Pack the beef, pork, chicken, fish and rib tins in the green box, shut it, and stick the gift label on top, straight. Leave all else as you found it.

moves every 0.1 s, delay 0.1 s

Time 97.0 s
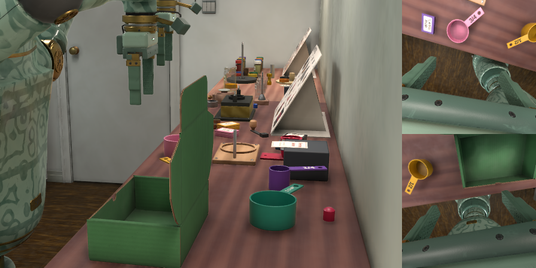C514 R470548524500600500489500401110e446497456 L476542626500600500489500401110e413487661

hold
B501503502
B503509506
R500500501 L500500501 B507518512
B510527519
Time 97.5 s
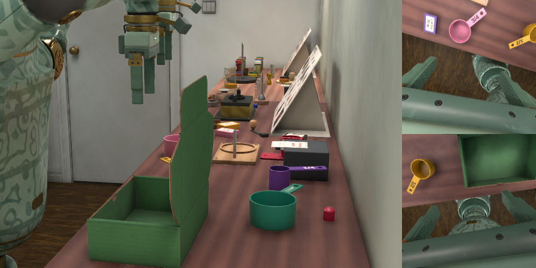C514 R472548529500600500491500400110e449497461 L476542631500600500491500400110e413487666

B513536525
B515544530
B517550534
B518554537
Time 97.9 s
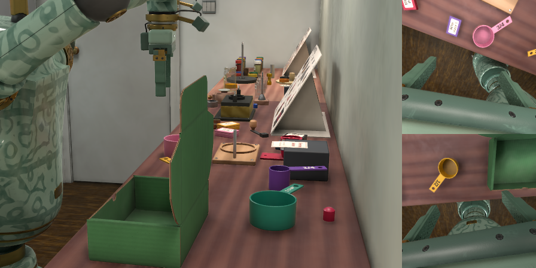C514 R481548556499600500500500400110e465497486 L476542658499600500500500400110e410487687

B520560541
B521563542
R499499501 B521565544
B521565544
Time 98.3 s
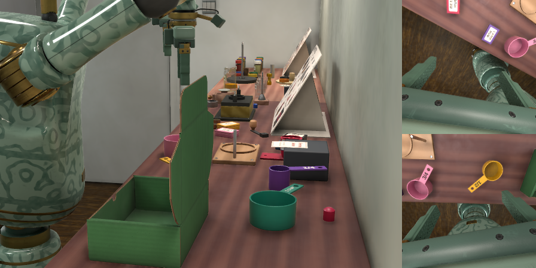C514 R490548591499600500511500401110e478497514 L473542692499600500511500401110e405487709

B521563543
B520561541
B519556539
B518552536
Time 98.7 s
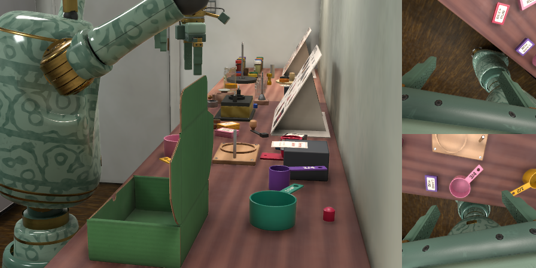C514 R494548633499600500524500403110e493497556 L465542730499600500524500403110e395487739

B516546531
B513538526
B510530521
B508521515
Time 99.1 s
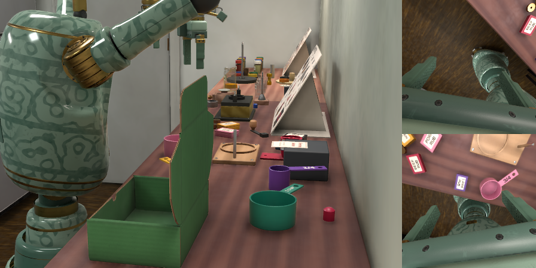C514 R494548662499600500533500405110e500497587 L456542757500600500533500405110e384487760

B505512508
hold
hold
hold
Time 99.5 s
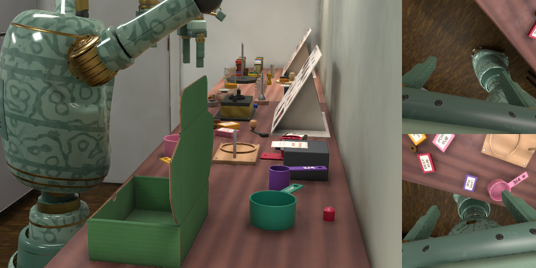C514 R493548669499600500535500406110e502497597 L453542763500600500535500406110e381487767

hold
hold
hold
R498500500
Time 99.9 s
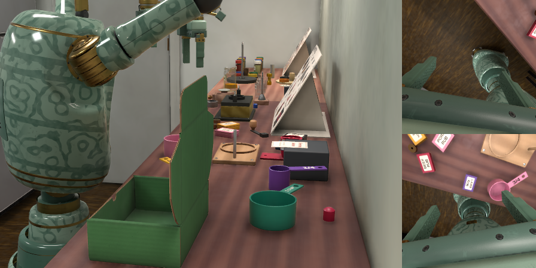C514 R493548668499600500534500406110e502497597 L453542762500600500535500406110e381487766

R496500501501502502500
R493501503502503504500e500500499
R490501504503504506500e500500499
R486501505503505508500e502503499
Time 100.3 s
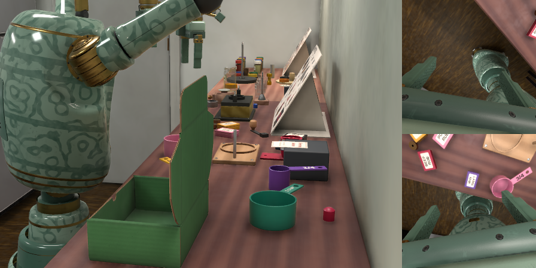C514 R491548669495600502531503405110e502497597 L453542762499600500535500406110e381487766

R483502507504507510500e503505499
R480501510505509512500e502504500
R477499511505511514500e502504499
R474497512504513517500e503505498
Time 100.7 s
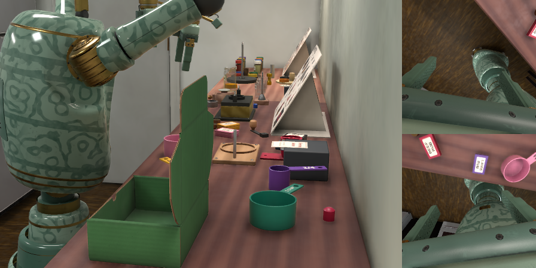C514 R483549673480598509519513403110e503498596 L453542762500600500535500406110e381487766

R472494513504515520500e503505498
R470491515504517522500e504507497
R469488516503519524500e504508498
R469483518501521528500e504508498
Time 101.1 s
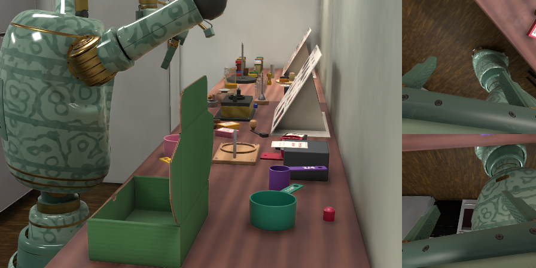C514 R471546679456587522490519402110e504500596 L453542762500600500535500406110e381487766

R472478520499523531500e504508498
R475473522497525533500e504508497
R479469524495527536500e505511498
R486466525492528539500e505511496
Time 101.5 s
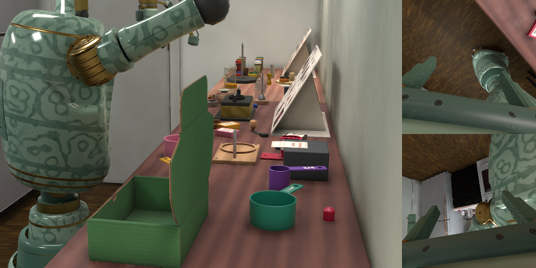C514 R458534690430557543446497416110e506504594 L453542762500600500535500406110e381487766

R494464526489529543500e504509496
R503464527486529545500e505512496
R513467528483529548500e505512495
R523471528481529550500
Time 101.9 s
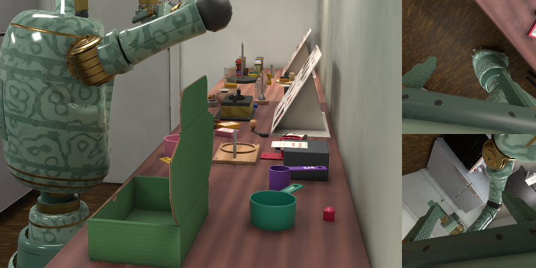C514 R459518702428519567438439451110e508508593 L453542762500600500535500406110e381487766

R531478527479529552500
R538487525476529555500
R543496523474528556500
R545506521473528557500
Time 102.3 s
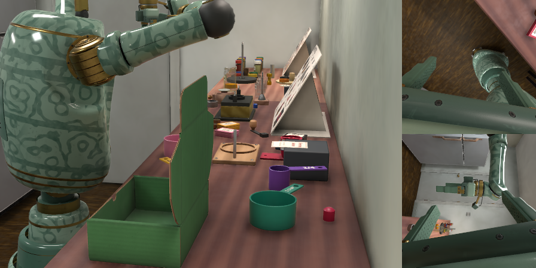C514 R472512712451501587486401493110e509511592 L453542762500600500535500406110e381487766

R544515517473529556500
R541521512474529555500
R535524506475529552500e496489503
R531527500476530550500e493483506
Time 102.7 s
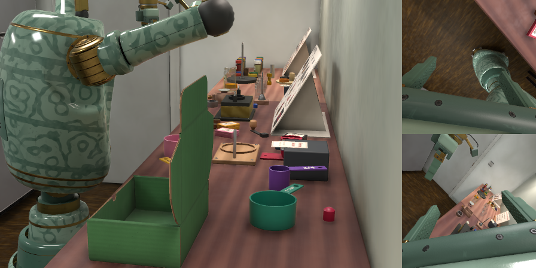C514 R493521719491517598575437518110e508509593 L453542762499600500535500406110e381487766

R526528494479531546500e493483504
R522528489481533543500e492483507
R517528484482534540500e491482507
R513527479483534537500e491483506
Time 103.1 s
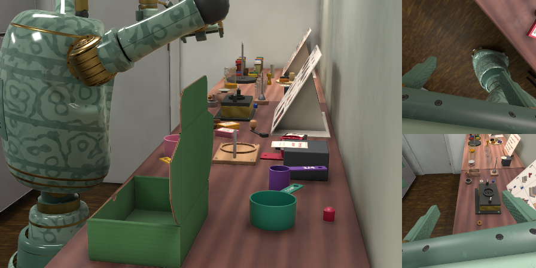C514 R502532716512544589599493490110e505503595 L453542762499600500535500406110e381487766

R509524475484534533500e491484506
R505523471485535530500e490483506
R501520469486536526500e489483506
R498517468486535524500e489484506
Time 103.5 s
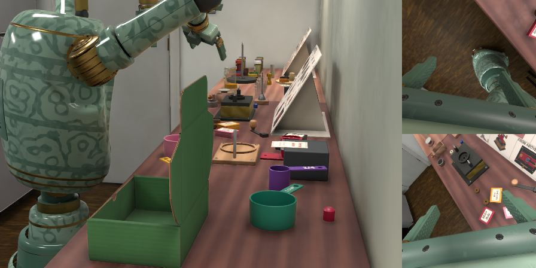C514 R505542705524572565574530440110e502496597 L453542762500600500535500406110e381487766

R495514467487534521500e490486506
R494510467488533517500e490487505
R492507468488531514500e490488505
R491504470488529511500e491489505
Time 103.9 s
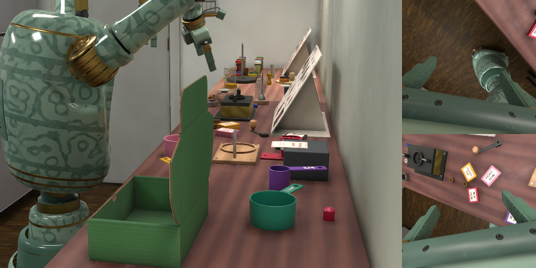C514 R503549689526591533519529406110e496489599 L453542762500600500535500406110e381487766

R491502472489527509500e491489504
R491500474490524507500e492491504
R490499476491522506500e493492503
R491498478492520504500e493493503
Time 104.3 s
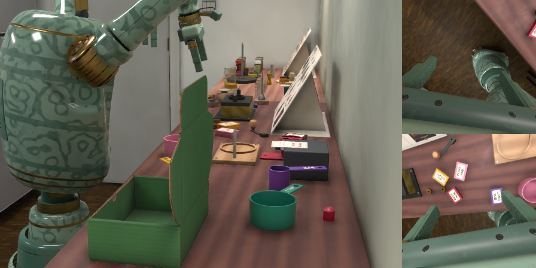C514 R499549678523597512484516403110e494486601 L453542762500600500535500406110e381487766

R492497481493517503500e494494503
R493496484493515502500e494494503
R494496487494512502500e495495503
R495497489496509501500e497497501
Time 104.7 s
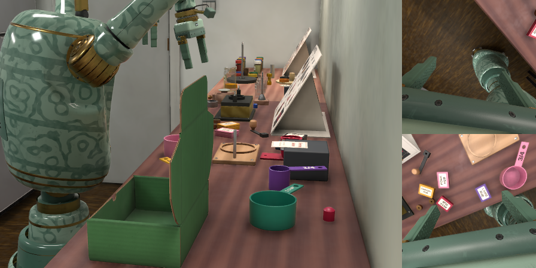C514 R496548671520598496459505409110e491483601 L453542762500600500535500406110e381487766

R496498491497507500500e497498501
R497499494498505500500e498498501
R498499497498503501500e499499502
hold
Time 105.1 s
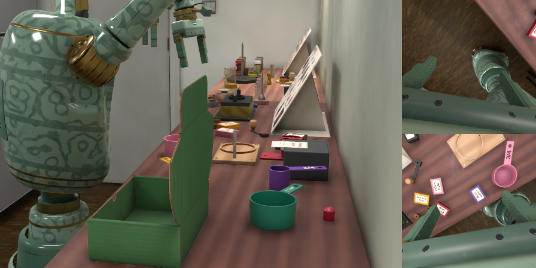C514 R495547667518598490451500413110e490482602 L453542762500600500535500406110e381487766

R499500500500500500500
hold
hold
hold
hold
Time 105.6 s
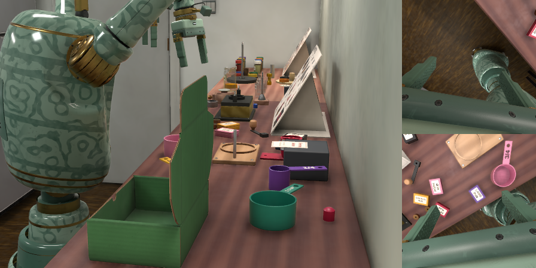C514 R494548667518598489450500413110e489482602 L453542762500600500535500406110e381487766

hold
L497500502500498500500
L494501507499495499500
L490502511498492498500
L487505514498490498500e483516508
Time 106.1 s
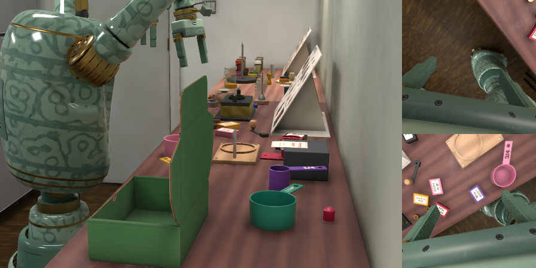C514 R495548667518598490450500413110e489482602 L451543765501600498541498409110e378489767

L484508516497488498500e481522511
L483512517495486498500e480526512
L483515515494484498500e480530512
L484520513494484499500e482536513
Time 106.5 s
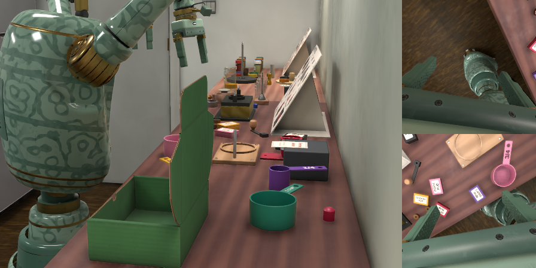C514 R495547667518598490450500413110e489481602 L445547771505600493556491418110e371497771

L488525510493485499500e487541514
L495529505491486499500e493543514
L503531500490488500500e501547515
L512531495491491500500e510551516
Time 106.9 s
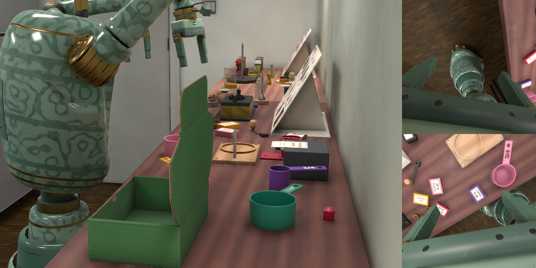C514 R494548667518598490450500413110e489482602 L441558775510598482573481434110e365514777

L522529489491494499500e520550516
L532526482491497498500e530544513
L541522476493500498500e539537511
L547517471495503498500e548531508
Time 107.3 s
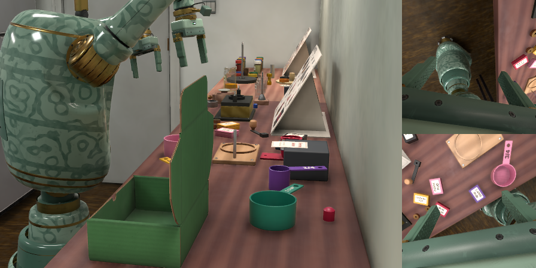C514 R494547667518598490450500413110e489481602 L453571769513594469577471443110e373535784

L551510467498506497500e554519505
L551505463501507498500e558510501
L549499461504508498500e560500497
L545495462508508498500e557490493
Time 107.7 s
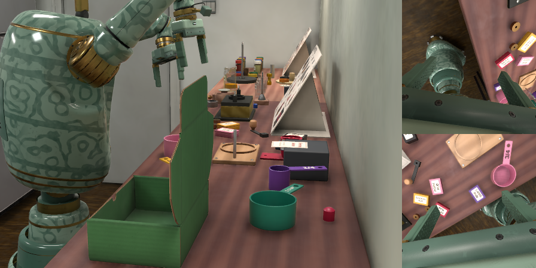C514 R495548667518598489450500413110e489482602 L477575752511594468570469436110e403545785

L540492464511507498500e554482489
L535489468512506498500e549477486
L530488472513506498500e543473484
L526488477514505497500e536471483
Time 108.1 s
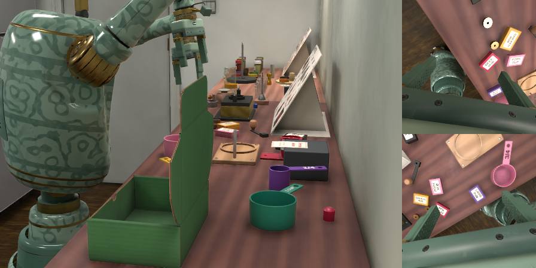C514 R495548667518598489450500413110e489482602 L492572739510598482563479425110e421538781

L522487481514503496500e528470483
L518488485513502496500e523472483
L514489490512502497500e519477484
L511491493510501498500e513480487
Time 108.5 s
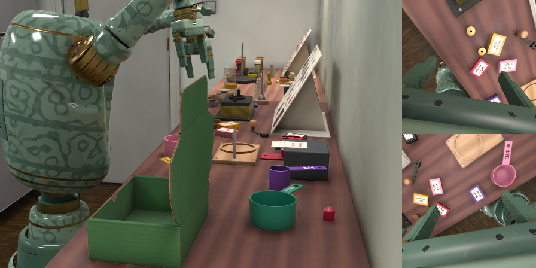C514 R495548667518598489450500413110e489482602 L502567731514599504559495419110e436523772

R500499500 L508492495508501498500
L504494497505501498500
hold
L500499500
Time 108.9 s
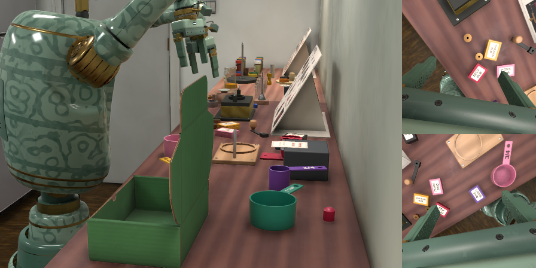C514 R495547667518598490450500413110e489482602 L504564730517598512558500418110e439519769

hold
hold
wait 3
L499499499
hold
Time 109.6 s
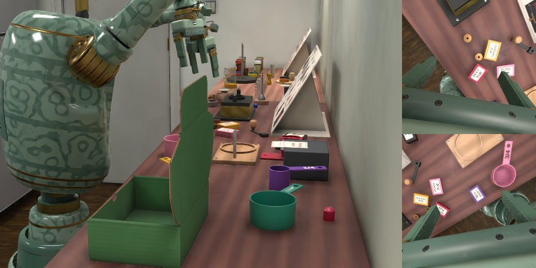C514 R495547667518598490450500413110e489482602 L504564730517598512558500418110e439519769

hold
hold
R518510496500500500460 L512513492500500500460
R537521492 L524527484
R547526489 L531533479
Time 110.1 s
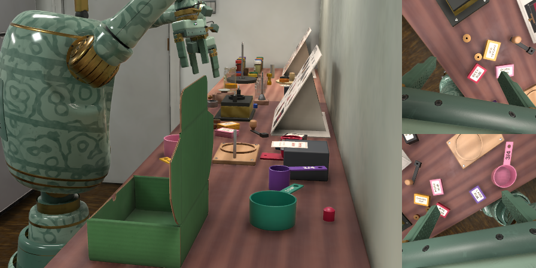C514 R499550666518598489450500413090e493486600 L507568727517598512558500418093e444522766

R547525489 L531532479
R543523490 L528531480501500499500
R542523491 L526529482
R544524490 L517519489
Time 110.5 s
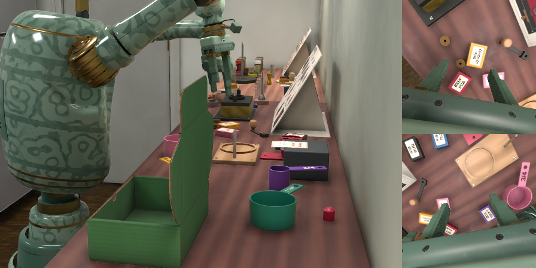C514 R520561662517598490450500413070e502497597 L520582719516598513558501418070e455530755

R544524490
R544524490
R544524491
R544524491
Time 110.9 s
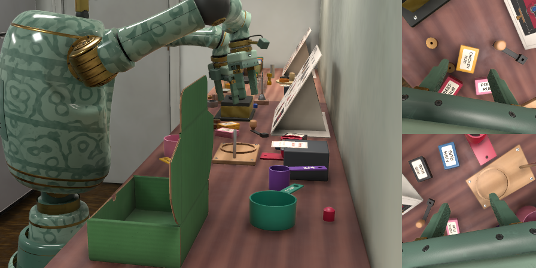C514 R537571659517598490450500413070e506505596 L523585717517598513558501418070e456531754

R545524490 L500500499
R544523491500499499500
R541521492
R526513495
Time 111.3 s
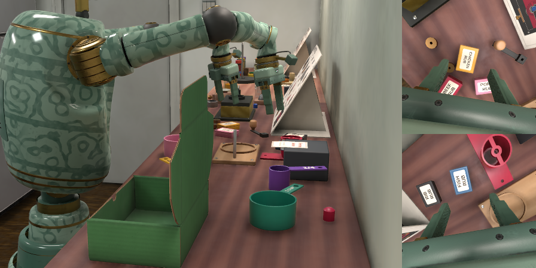C514 R559583654517598490450500413070e511520600 L523585717517598513558500418070e456532754

hold
hold
hold
hold
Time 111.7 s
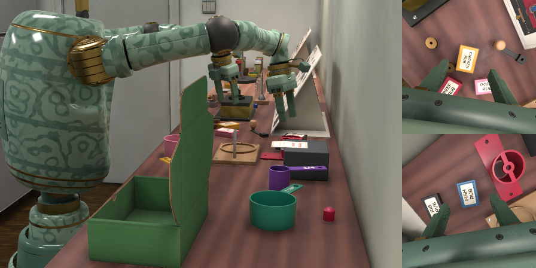C514 R563585653518598490451500413070e511522601 L523585717517598513558500418070e456531754

R500500500
R501509501 L500509501
R503527502 L501528502
R504541503 L501542502
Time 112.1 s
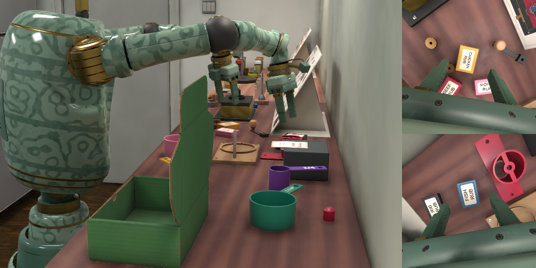C514 R564588653518598490450500413070e512525602 L523588717517598513558500418070e457535754

R503543502 L501544501
R500535500 L500535501
R499523500 L499523500
R499512500500500499460 L499512500500500499460
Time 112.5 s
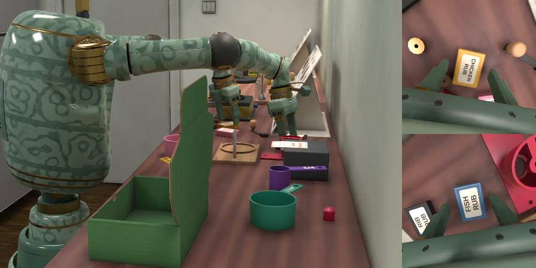C514 R565604654518598490450500413070e513533604 L524604718517598513558501418070e457543754

R499504500500500500460 L499505500500500500460
R500500500500500500460 L499501500500500500460
R500500500500500500490 L500500499500500500490
R500500500500500500490 L500500500500500500490
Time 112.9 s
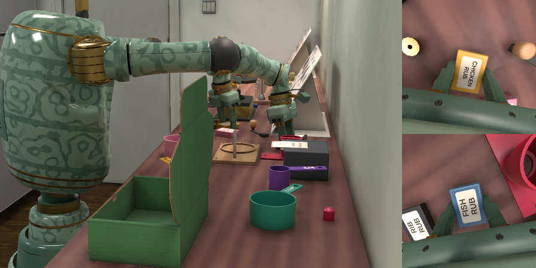C514 R565607654518598490450500413047e513535604 L524608718517598513558500418047e457545754

R499500500500500500490 L500500500500500500490
hold
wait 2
R500477499 L499479500
R500453499 L499459500
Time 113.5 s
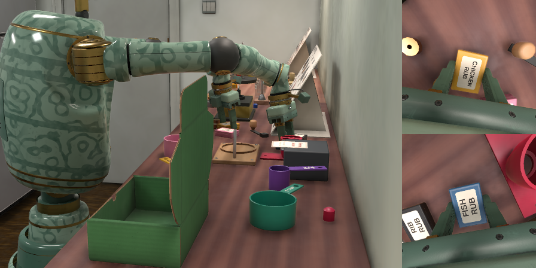C514 R565607654518598490450501413047e513535604 L524608718517598513558500418047e457545754

R497441499500499500500 L498449498
R492446498500497500500 L496451496
R483461495500491500500 L489458488
R472480492500485501500e496480470 L480470478500499500500
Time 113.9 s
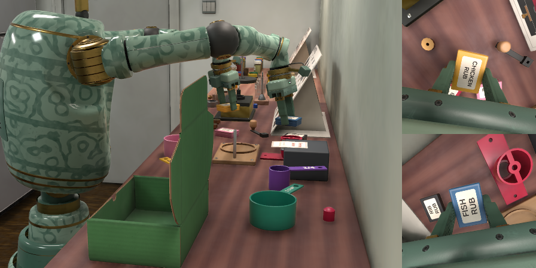C514 R563584654519598491454501411047e511521597 L523586716517598512558500418047e456531754

R466491490500482501500 L474484469
R464497490500481501500 L469494465500499501500
R465500490500481501500 L467500464500498501500
R465500490500481501500 L468500463
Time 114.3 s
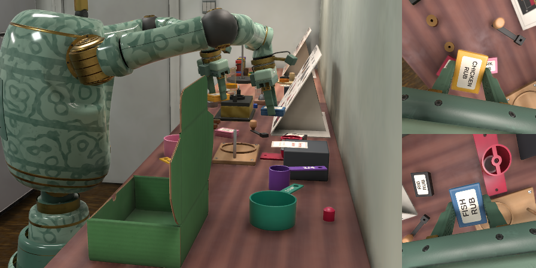C514 R548580649521598496480501402047e510517583 L511580703517598513559500419047e457523752

R464500490500481501500 L467500463499499500500
R464499490500481500500 L469500466499499500500e507491485
R463499491499481500500 L480500479e505496490
R463500491499481501500
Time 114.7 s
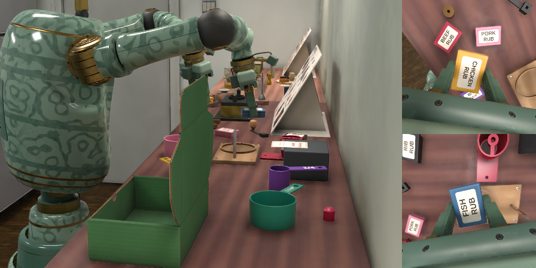C514 R535580645522598502505501400047e508517575 L499581690517598513561500420047e458519748

R464500491500481501500
R464500490500480501500 L500500500
R464500490500480501500
R463500490500481501500
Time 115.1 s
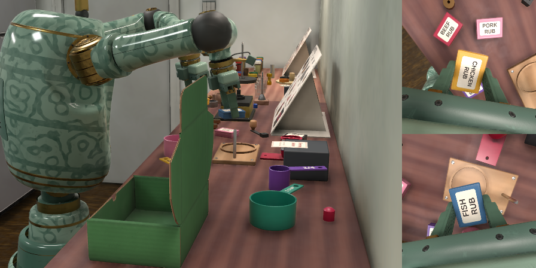C514 R520580641520598507533500406047e505518565 L498581688517598513561500420047e459519747

R463500491500481501500
R466500492500482501500
R479500494500489501500
hold
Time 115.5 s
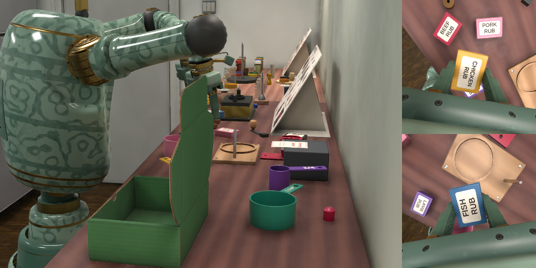C514 R505580637517598513558500419047e502519559 L498581688517598513561500420047e459519747

R498499500
hold
hold
B499496495
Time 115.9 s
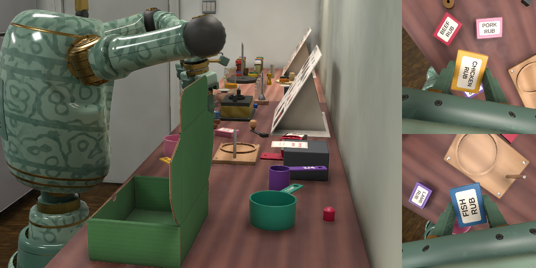C514 R503580636516598513561501421047e502519558 L498581688517598513561500420047e459519747

B498490485
B496483474
B494477464
B493471455
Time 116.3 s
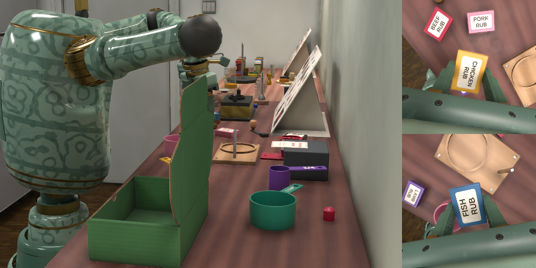C514 R503580628517598512557500418047e499519549 L500581680518598512557500418047e464519740

B491466448
B489460439
B488457434
R499499499 B487454429
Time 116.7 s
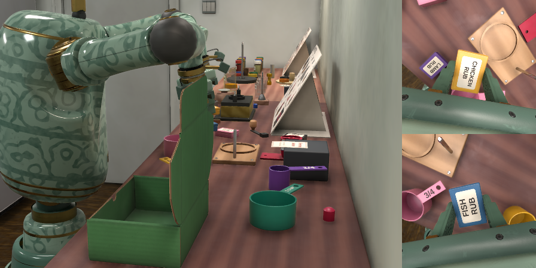C514 R500581596518598510544501410047e483519519 L505581647519598509543500410047e479519712

B486451425
B486450423
B486450423
B485449422
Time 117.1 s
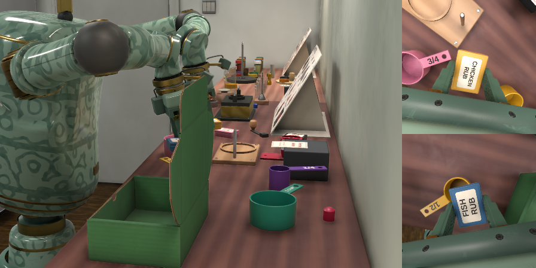C514 R487581551520598506523501403047e454520480 L504581600521598505522500403047e493519670

B486452426
B487455430
R499499502499500500500 B488458434
B490462442
